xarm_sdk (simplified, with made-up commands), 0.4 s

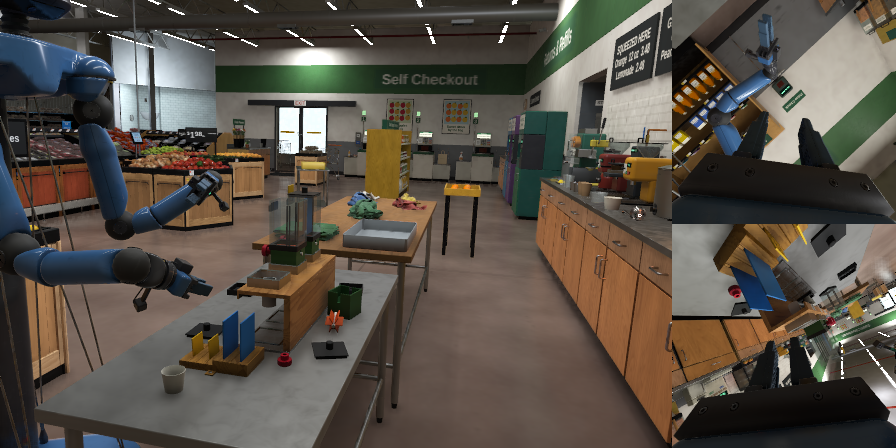R 589 -61 250, 27 86 -44, -87 41 28, 19. L 436 190 445, 27 -96 -7, 61 11 79, 43. Base. Camera 1184 -1152 634, -23 96 -18, 97 24 3
right.set_servo_cartesian([589.2, -60.6, 250.1, 147.1, 58.4, -144.4])
right.set_gripper_position(176)
left.set_servo_cartesian([436.1, 190.2, 445.2, 95.2, 37.8, 19.0])
left.set_gripper_position(390)
base.move(0.0, 0.0, 0.0)

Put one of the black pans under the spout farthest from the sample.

right.set_servo_cartesian([588.5, -61.1, 210.3, 147.1, 58.5, -144.3])
left.set_servo_cartesian([436.0, 189.6, 405.4, 95.2, 37.7, 19.0])
base.move(0.0, 0.1, 0.0)
